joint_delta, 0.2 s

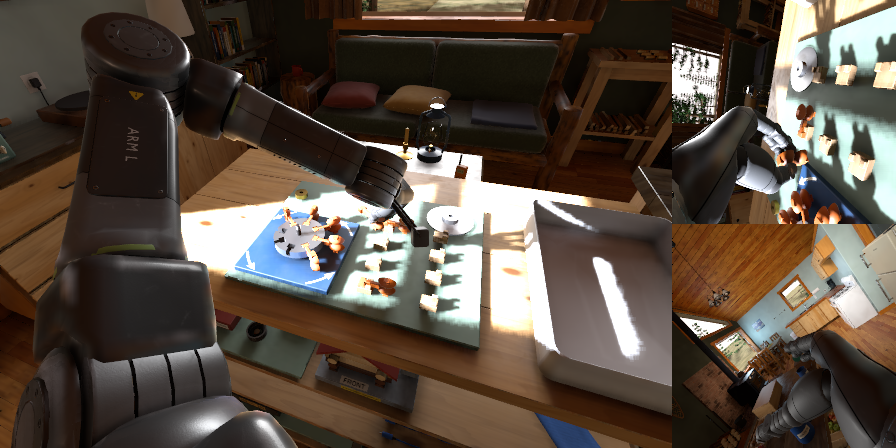R joints 30 132 24 130 -118 77 -21, 363 -354 600, 100 3 -9, 5 -97 23, 96, tips 15 -12 123, 21 106 124, 4 106 125, -13 107 122, -28 104 102. L joints -38 123 24 119 49 -61 60, 472 408 120, 2 51 -86, -100 3 0, 8, tips 15 -33 124, 24 -55 125, 7 -57 125, -9 -41 58, -21 -41 53. Torso joints 273. Base. Head 49 38. Camera 75 65 534, 49 59 -64, 75 -66 -4

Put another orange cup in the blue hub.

R499500499502499501502500 L621368422540483558314492t502482494i498509496m499509496r499499498l500500499 T501 B500500500 E500500
